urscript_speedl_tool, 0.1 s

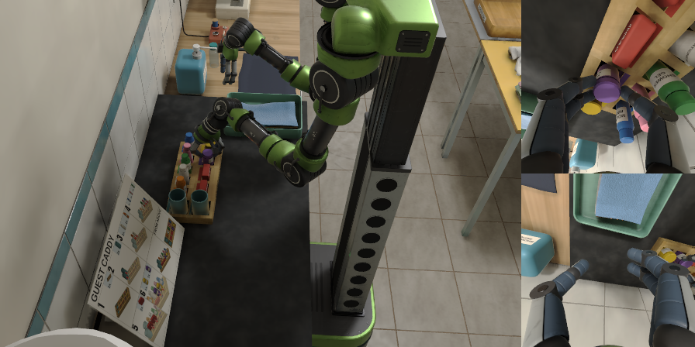R -106 1215 1589, -17 98 -6, 30 0 -95, 54, tips 0 -36 145, 12 35 147, -12 35 147. L -161 1340 1305, -6 98 18, -94 1 -35, 31, tips 0 24 145, 12 -24 147, -12 -24 147. Base. Camera 1416, 2 74 67, 100 -2 0

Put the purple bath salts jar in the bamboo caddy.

speedl(in_tool([0.000, 0.000, 0.000, 0.00, 0.00, 0.00]), a=5) # right
rq_move(144) # right
set_thumb([0.000, 0.000, 0.000]) # right
set_index([0.000, 0.000, 0.000]) # right
set_middle([0.000, 0.000, 0.000]) # right
speedl(in_tool([0.005, 0.001, 0.026, 0.00, 0.00, 0.00]), a=5) # left
rq_move(222) # left
set_thumb([0.000, 0.000, 0.000]) # left
set_index([0.000, 0.004, -0.010]) # left
set_middle([0.000, 0.000, 0.000]) # left
set_base([0.000, 0.000, 0.00])
